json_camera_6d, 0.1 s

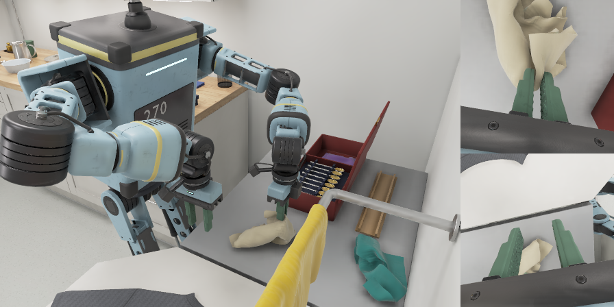R -74 169 856, 3 87 50, -86 -23 46, 37. L 146 171 989, 2 86 51, 52 -45 73, 10. Base. Camera 750, -2 -86 -50
{"right": {"position": [-0.074, 0.169, 0.856], "rotation": [-0.514, 0.443, -0.734, -0.857, -0.232, 0.460], "gripper": 0.037}, "left": {"position": [0.146, 0.171, 0.989], "rotation": [-0.856, -0.252, 0.452, 0.517, -0.446, 0.731], "gripper": 0.010}, "base": [0.000, 0.000, 0.000]}

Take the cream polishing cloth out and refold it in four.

{"right": {"position": [-0.074, 0.169, 0.856], "rotation": [-0.514, 0.444, -0.734, -0.857, -0.233, 0.460], "gripper": 0.037}, "left": {"position": [0.157, 0.185, 0.988], "rotation": [-0.856, -0.249, 0.453, 0.517, -0.445, 0.731], "gripper": 0.006}, "base": [0.000, 0.000, 0.000]}
